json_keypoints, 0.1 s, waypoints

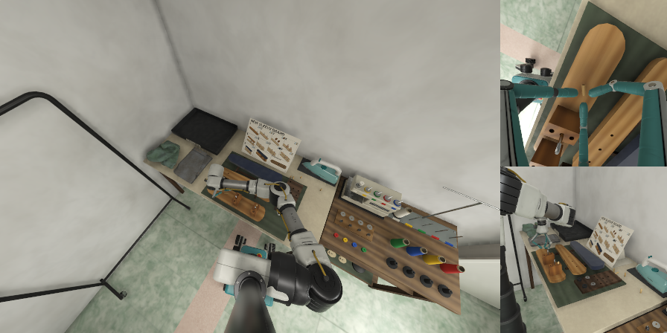R 414 299 878, -2 0 -100, 94 -33 -2, 22, tips 0 -18 168, 15 8 168, -15 9 167. Base. Camera 42 15 1992, 48 11 -87, 23 -97 0
{"arm": {"points": [416.3, 299.0, 998.0, 394.5, 306.0, 878.4, 433.9, 292.0, 877.7], "thumb": [0.0, -17.8, 167.8], "index": [14.6, 8.4, 167.5], "middle": [-14.9, 8.6, 167.3]}, "base": [0.0, 0.0, 0.000]}

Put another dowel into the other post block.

{"arm": {"points": [414.5, 298.6, 972.0, 405.7, 318.0, 852.1, 422.7, 280.0, 852.0], "thumb": [0.0, -17.7, 167.9], "index": [14.4, 8.7, 167.5], "middle": [-14.8, 8.6, 167.3]}, "base": [0.0, 0.3, 0.000]}
